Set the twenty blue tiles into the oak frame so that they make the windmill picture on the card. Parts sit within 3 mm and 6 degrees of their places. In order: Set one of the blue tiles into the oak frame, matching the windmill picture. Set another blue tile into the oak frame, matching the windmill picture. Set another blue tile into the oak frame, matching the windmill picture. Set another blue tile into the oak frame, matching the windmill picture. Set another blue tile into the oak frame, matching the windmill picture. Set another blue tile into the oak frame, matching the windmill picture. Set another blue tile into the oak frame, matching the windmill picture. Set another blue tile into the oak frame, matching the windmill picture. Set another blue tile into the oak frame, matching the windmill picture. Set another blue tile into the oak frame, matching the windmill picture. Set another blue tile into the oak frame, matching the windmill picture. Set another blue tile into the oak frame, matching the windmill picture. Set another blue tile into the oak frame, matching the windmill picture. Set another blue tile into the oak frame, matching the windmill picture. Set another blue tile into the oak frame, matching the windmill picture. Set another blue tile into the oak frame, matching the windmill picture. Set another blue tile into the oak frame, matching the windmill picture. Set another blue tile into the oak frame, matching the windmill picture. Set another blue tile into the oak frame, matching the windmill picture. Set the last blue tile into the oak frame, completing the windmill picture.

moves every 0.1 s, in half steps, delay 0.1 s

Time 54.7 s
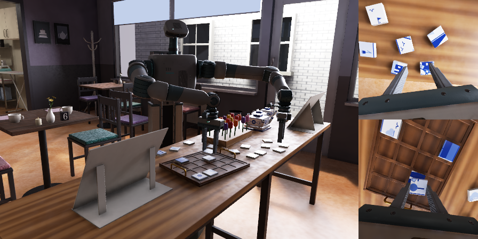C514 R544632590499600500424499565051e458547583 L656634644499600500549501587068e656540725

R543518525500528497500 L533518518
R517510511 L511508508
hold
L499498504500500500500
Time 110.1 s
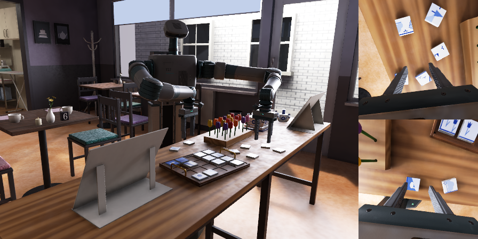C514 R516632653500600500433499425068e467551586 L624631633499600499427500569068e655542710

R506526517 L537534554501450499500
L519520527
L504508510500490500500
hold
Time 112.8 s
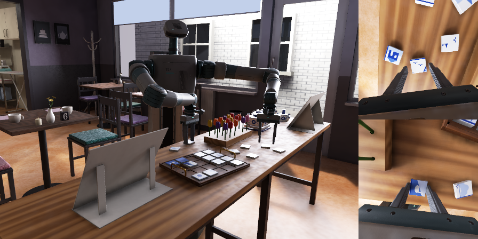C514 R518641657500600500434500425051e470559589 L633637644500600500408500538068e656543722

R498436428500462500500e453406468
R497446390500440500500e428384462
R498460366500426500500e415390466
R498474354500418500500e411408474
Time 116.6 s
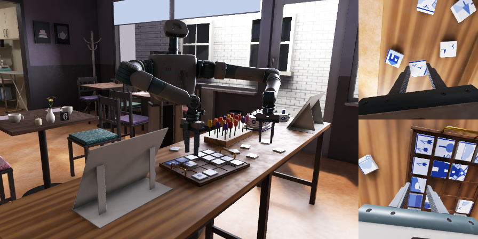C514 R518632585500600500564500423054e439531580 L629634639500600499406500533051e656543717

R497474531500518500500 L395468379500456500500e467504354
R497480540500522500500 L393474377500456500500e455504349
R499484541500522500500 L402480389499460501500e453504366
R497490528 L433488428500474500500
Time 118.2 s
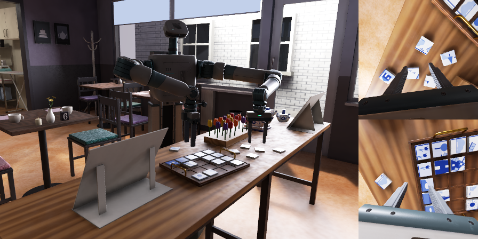C514 R515623596500600500534500406068e437525581 L612629619500600500400500508068e650545693

R486502514500524500500 L524534532500514500500
L509516514
hold
hold
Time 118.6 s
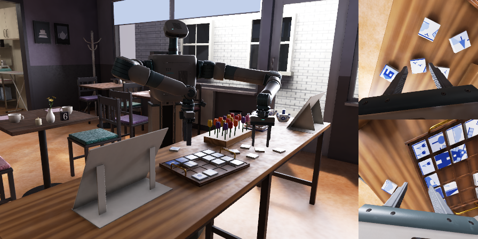C514 R512623599500600500516500401068e435526581 L619637627500600500402500518068e652547701

hold
hold
L497520500
R499500501 L496538499
L496538501
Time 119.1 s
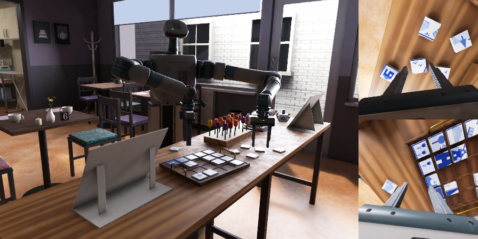C514 R512623599500600500516500401068e435526581 L619638627500600500402500518068e652547702

L497520500499500499474
hold
hold
hold
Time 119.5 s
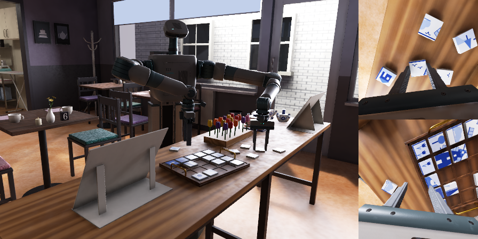C514 R513624599500600500516500401068e435526581 L619642627500600500402500518051e652549701

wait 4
L499494501
L499478501e500488494
L494456497e501476493
L480434480500492500500
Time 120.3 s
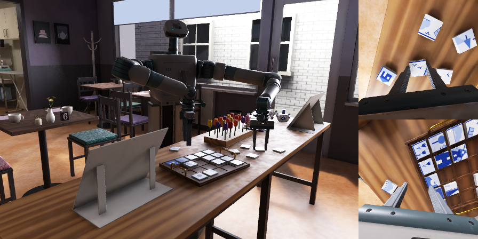C514 R513624599500600500516500401068e435526581 L619641627500600500402500518051e652549701

L460424458500482500500
L435432427500472500500
L416448406501464501500
L405466392500460500500
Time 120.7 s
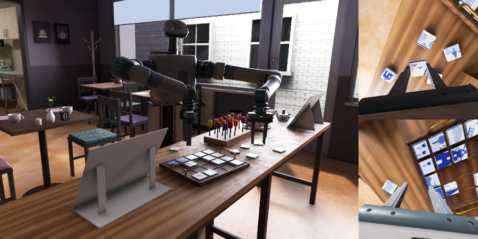C514 R513624599500600500516500401068e435526581 L612630619500600500400500507051e651545695

L400478387500458500500e437504367
L399486386499458499500e427502366
L399490386499458499500
L398496385497458500500
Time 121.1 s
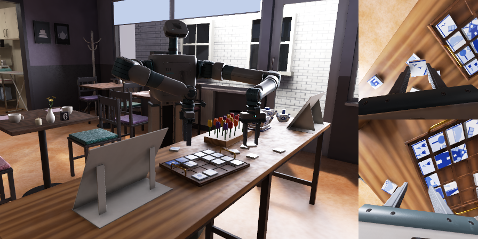C514 R513624599500600500516500401068e435526581 L595626600500600501402500483051e641545673

L398500385497458500500
L399508386497460500500
L399512386497460500500
L400520387497458500500e378522399
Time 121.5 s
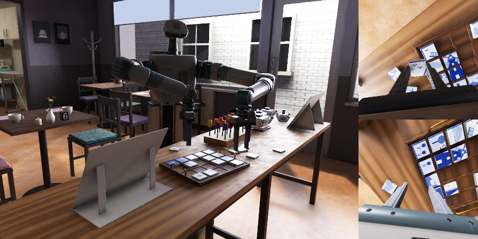C514 R512624599500600500516500401068e435526581 L578627580500600501409500459051e626547653

L405528392497458500500e374522409
L423536416499464499500e388524428
L446538441499474499500e414524451
L472526469497484500500
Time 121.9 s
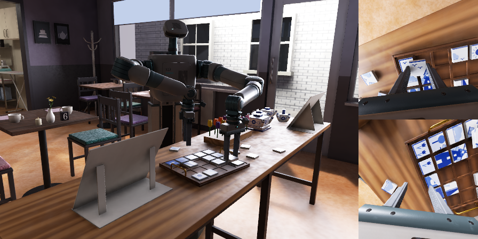C514 R512624599500600500516500401068e435526581 L563632563500600501420501439051e605551637

L490512487
L501502499497498500500
hold
hold
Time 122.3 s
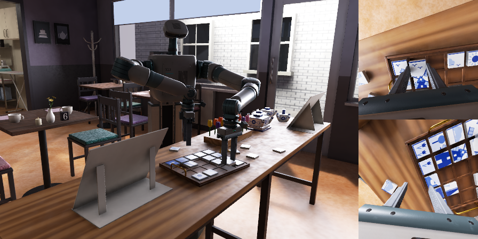C514 R512624599500600500516500401068e435526581 L561635560500600500424500436051e600553635

R499498501
hold
hold
L501498504
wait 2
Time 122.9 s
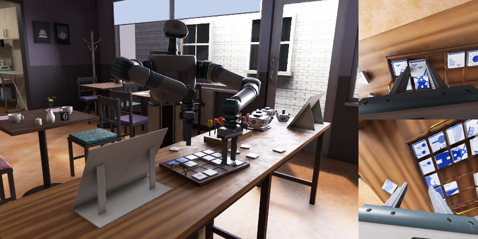C514 R512624599500600500516500401068e435526581 L561635560500600500423500436051e600553635

hold
L500510500513500493500
L499520499524500487500
L494522492523500489500
L496514487508500494500
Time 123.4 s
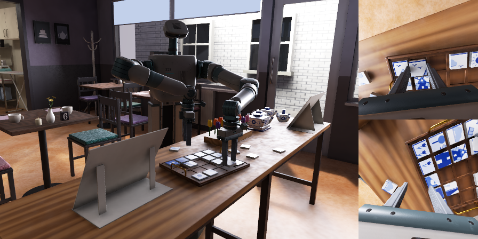C514 R512623599500600500516500401068e435526581 L561637560503600506423506436051e595553632

L500510492490500504500
L501510499476500510500
L503510500477500511500
hold
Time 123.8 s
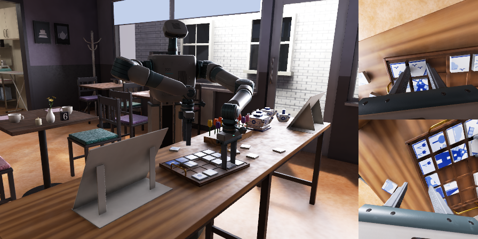C514 R512623599500600500516500401068e435526581 L561639559503600506424506436051e592555631

hold
hold
hold
hold
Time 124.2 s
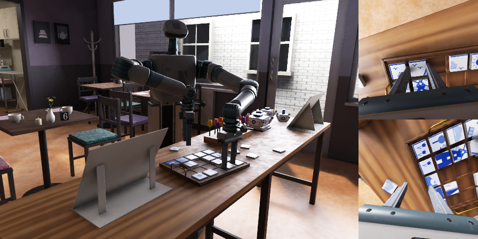C514 R512624599500600500516500401068e435526581 L561639559500600500424500436051e597555634

L501502499499500499510
L501502499499500499503
R506494503 L501494501
R516482507 L503476503
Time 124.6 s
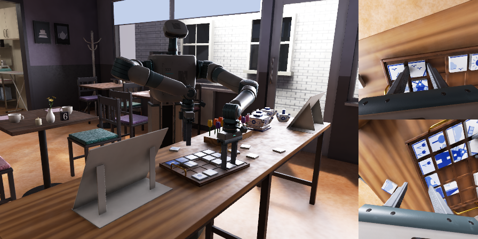C514 R512624599500600500516500401068e435526581 L561640558500600500424500435055e597556634

R537476514e535486501 L500454503
R562476520e566488504 L500436503
R584486526e585496505 L516432510
R595494529e593506508 L545436522500498500500
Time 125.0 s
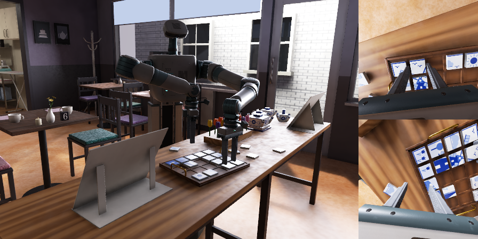C514 R519620601500600500516500401068e440524581 L561632558501600500424500436054e598552634

R596502531e598514512 L582448536501496501514
R596506531e595518515 L612462549501494501500
R595510529e592522518 L629476557501494501500
R595512529e591520522 L635484560500494500500
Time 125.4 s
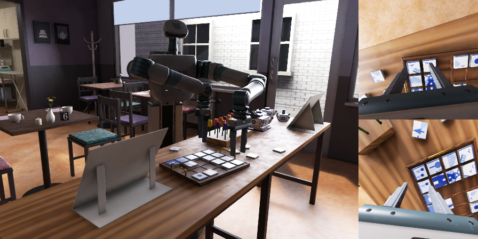C514 R535621606500600500516500401068e457525583 L575624564500600500425500434068e609547639

R593516528 L636490562500494500500
R593518528 L635492560500494500500e577494570
R591518528 L636494559500494500500e570494572
R591520528 L636496559501494499500e561492569
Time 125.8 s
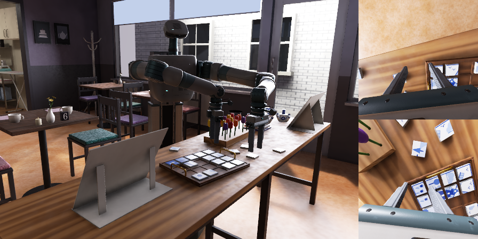C514 R552624610499600500516500401068e473528587 L598623574500600499427499431068e625546652

R589524529 L636498562501494499500e557496570
R589528526 L635498560501492499500e551498570
R586532526 L635500560500492500500e547496566
R585538525 L635502560500492500500
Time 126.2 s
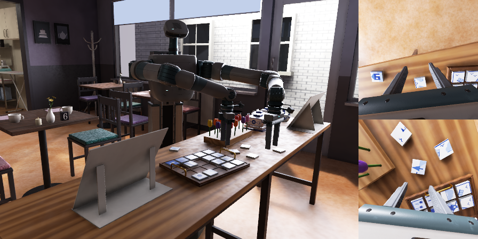C514 R567628615499600500516500401068e488533593 L622623583500600500430500428068e636544665

R572540524500500497500 L622502553
R551538517 L598500543501496499500
R530530510 L564498529
L533496515
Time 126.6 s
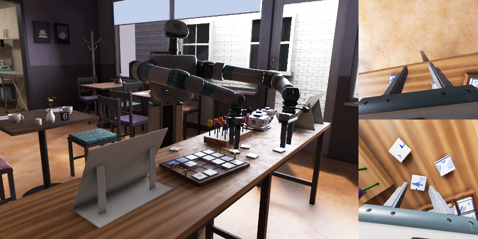C514 R579635618499600501516501401068e499540601 L642624592499600500432500426068e643544676

L510496507
hold
hold
hold
hold
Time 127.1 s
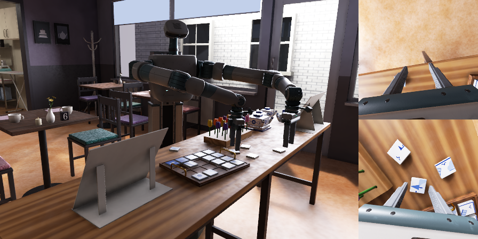C514 R580637618500600500516500401068e501542602 L645624593500600500433500426068e644544678

hold
L494496500
hold
L494496500
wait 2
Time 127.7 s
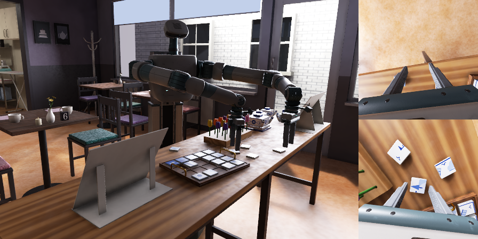C514 R580637618500600500516500401068e501542602 L644624593500600500433500426068e644544678

R496520501
R496538501
R496538501
R499520501500502500474
hold
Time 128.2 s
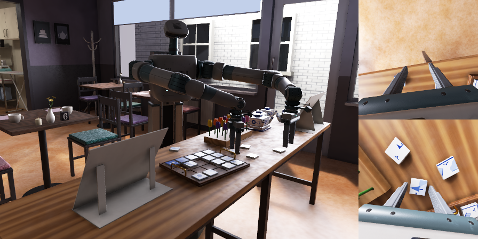C514 R580642618500600500516500401068e501545603 L644623593500600500433500426068e644544678

hold
R496498501
hold
hold
hold
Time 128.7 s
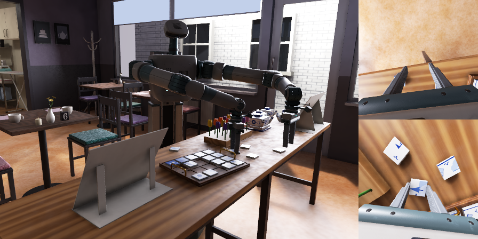C514 R580642618500600501515500401051e501546603 L644623593500600500433500426068e644544678

hold
R497494500
R497476500
R496456499500504500500
R484436490500524500500
R469428478500550500500
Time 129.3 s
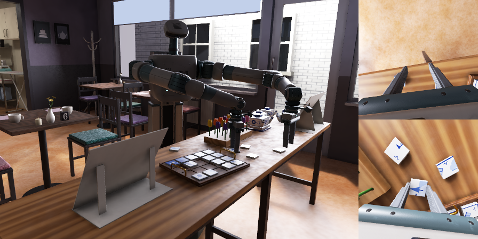C514 R580640618500600500515500401051e501544602 L644624593500600500433500426068e644544678

R445436456500582500500
R426448441500604500500
R413464428500618500500
R409476424501622501500
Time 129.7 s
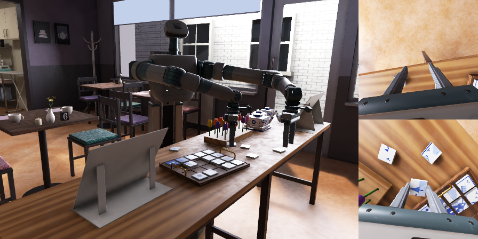C514 R573629612500600500475500403051e492536596 L644623593500600500433500426068e644544678

R405486423501624501500e415478458
R405492423501624501500e414478462
R405498423499624501500
R406500424500624500500
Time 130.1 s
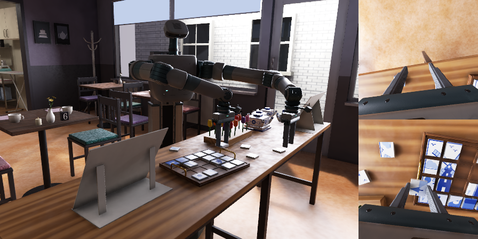C514 R557626599500600500417501444051e477531588 L644624593500600500433500426068e644544678

R405508423499624501500
R406514424501624501500
R409522424501624501500
R413530428501622501500
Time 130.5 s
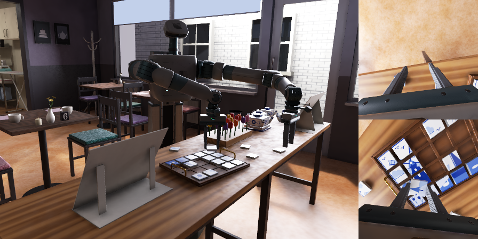C514 R542627586500600500401500513051e462529583 L644623593500600500433500426068e644544678

R430534445499604501500
R452534463499582501500
R476524482499548501500
R489512492
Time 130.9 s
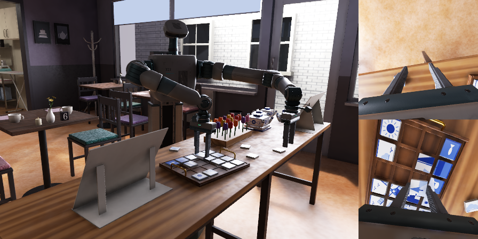C514 R529633576500600500428500569051e451532581 L644623593500600500433500426068e644544678

R496502499499506499500
hold
hold
hold
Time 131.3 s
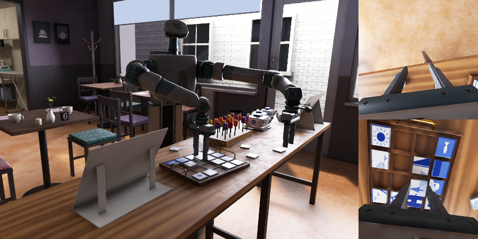C514 R528635574500600500435500576051e450533581 L644624593500600500433500426068e644544678

R497510500514502506500
R497522497525502508500
R497524492524502507500
R496516487510500501500
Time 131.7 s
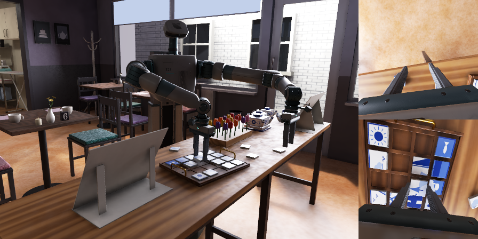C514 R528636574498600506436494577051e452536581 L644623593500600500433500426068e644544678

R496508490489500494500e499496499
R493512496476500493500
R493512499476500496500
hold
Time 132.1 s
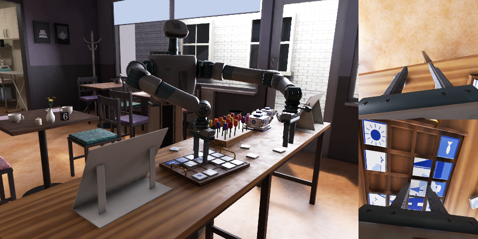C514 R528638573500600506436495577052e451537581 L644623593500600500433500426068e644544678

hold
hold
R496506499497500500500
hold
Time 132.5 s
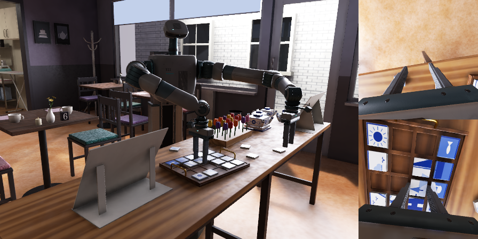C514 R528639573500600501436500577051e451535581 L644623593500600500433500426068e644544677

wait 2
R496496499
R497486500
R497480506
R499480510501500501500
